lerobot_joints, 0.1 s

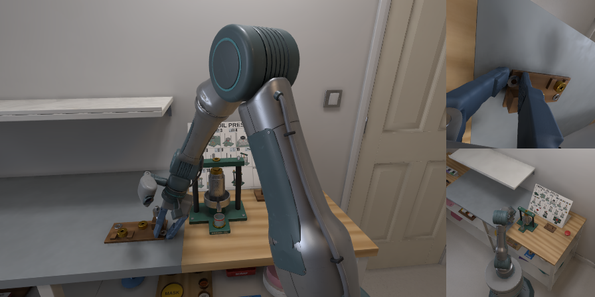R joints -29 21 120 37 33 -1, 427 317 20, 1 39 -92, 0 92 39, 23. Torso joints 71. Base. Camera -180 167 515, 93 -8 -35, -9 -100 -1
{"j1.pos": -29.2, "j2.pos": 20.8, "j3.pos": 119.5, "j4.pos": 37.4, "j5.pos": 33.4, "j6.pos": -1.2, "grip.pos": 25, "t1.pos": 71.0, "forward.pos": 0.0, "left.pos": 0.0, "turn_left.pos": 0.0}

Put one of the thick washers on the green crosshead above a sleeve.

{"j1.pos": -29.4, "j2.pos": 20.8, "j3.pos": 119.3, "j4.pos": 37.0, "j5.pos": 33.7, "j6.pos": -0.7, "grip.pos": 23, "t1.pos": 70.9, "forward.pos": 0.0, "left.pos": 0.1, "turn_left.pos": 0.0}
